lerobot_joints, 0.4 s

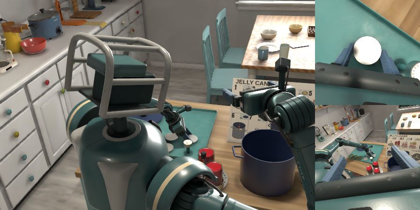R joints 67 64 6 124 -58 79 11, 291 -205 1454, 45 86 -24, 89 -46 1, 110. L joints 81 55 -114 78 -73 28 -25, 567 325 890, 42 -32 -85, -60 -80 0, 65. Torso joints 489. Base. Camera -344 -677 1876, 51 69 -51, 78 -63 -8
{"right_j1.pos": 67.0, "right_j2.pos": 63.6, "right_j3.pos": 6.4, "right_j4.pos": 124.3, "right_j5.pos": -57.5, "right_j6.pos": 78.6, "right_j7.pos": 11.4, "right_grip.pos": 100, "left_j1.pos": 80.8, "left_j2.pos": 55.3, "left_j3.pos": -114.1, "left_j4.pos": 77.9, "left_j5.pos": -73.3, "left_j6.pos": 27.7, "left_j7.pos": -25.0, "left_grip.pos": 59, "t1.pos": 488.7, "forward.pos": 0.0, "left.pos": 0.0, "turn_left.pos": 0.0}

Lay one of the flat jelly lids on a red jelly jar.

{"right_j1.pos": 67.0, "right_j2.pos": 63.6, "right_j3.pos": 6.4, "right_j4.pos": 124.3, "right_j5.pos": -57.5, "right_j6.pos": 78.6, "right_j7.pos": 11.4, "right_grip.pos": 100, "left_j1.pos": 88.0, "left_j2.pos": 59.4, "left_j3.pos": -112.7, "left_j4.pos": 85.3, "left_j5.pos": -74.8, "left_j6.pos": 35.5, "left_j7.pos": -24.9, "left_grip.pos": 57, "t1.pos": 488.8, "forward.pos": -0.3, "left.pos": 0.0, "turn_left.pos": 0.0}
